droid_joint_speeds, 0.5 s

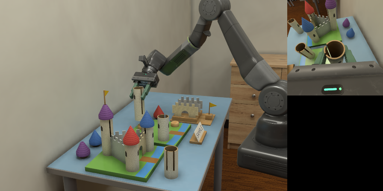R joints 5 46 85 -123 -75 -129, 597 170 171, -7 82 -57, 100 9 -1, 45. Torso joints 374. Base. Camera -134 1216 566, 53 -79 -30, -84 -55 -3

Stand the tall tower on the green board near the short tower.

[0.00, 0.02, 0.00, -0.05, -0.05, -0.08, 0.61, 0.000, 0.000, 0.000, 0.000]
